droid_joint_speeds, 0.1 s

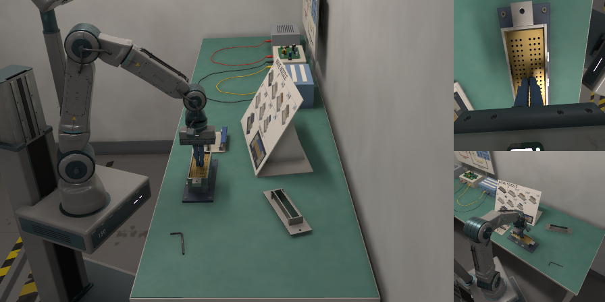R joints -41 8 -10 121 -1 51 99, 393 198 69, 2 -3 -100, -92 -39 0, 3. Torso joints 362. Base. Camera 1124 -1032 909, -40 78 -49, 90 43 -5

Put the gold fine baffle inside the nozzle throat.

[-0.01, 0.05, 0.01, 0.03, 0.01, -0.08, 0.01, 1.00, 0.000, 0.000, 0.000, 0.00]
